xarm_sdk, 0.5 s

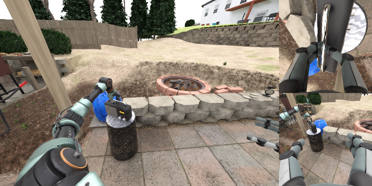R 575 -117 832, 27 94 -21, 96 -27 0, 113, tips 0 -65 146, 12 64 147, -12 65 147. L 525 661 646, 36 10 -93, -90 -24 -37, 0, tips 0 4 143, 12 -9 146, -12 -9 146. Head 40 28. Camera 123 61 1107, 67 57 -47, 64 -77 0
right.set_servo_cartesian([575.0, -117.1, 831.8, 179.9, -77.7, 74.2])
right.set_gripper_position(760)
right.move_thumb(0.0, -65.4, 145.9)
right.move_index(11.5, 64.3, 146.8)
right.move_middle(-11.5, 64.7, 146.6)
left.set_servo_cartesian([524.6, 660.7, 646.2, -158.1, -0.1, -74.8])
left.set_gripper_position(0)
left.move_thumb(0.0, 4.5, 143.3)
left.move_index(11.5, -8.7, 145.8)
left.move_middle(-11.5, -9.1, 145.9)
head.move(40.0, 28.0)

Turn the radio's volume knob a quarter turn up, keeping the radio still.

right.set_servo_cartesian([574.8, -117.4, 832.2, 180.0, -77.8, 74.1])
right.set_gripper_position(762)
right.move_thumb(0.0, -65.3, 146.0)
right.move_index(11.5, 64.6, 146.7)
right.move_middle(-11.5, 65.1, 146.5)
left.set_servo_cartesian([526.4, 661.5, 651.5, -158.0, 0.0, -74.8])
left.set_gripper_position(112)
left.move_thumb(0.0, 18.7, 145.0)
left.move_index(11.5, -22.3, 146.5)
left.move_middle(-11.5, -22.5, 146.6)
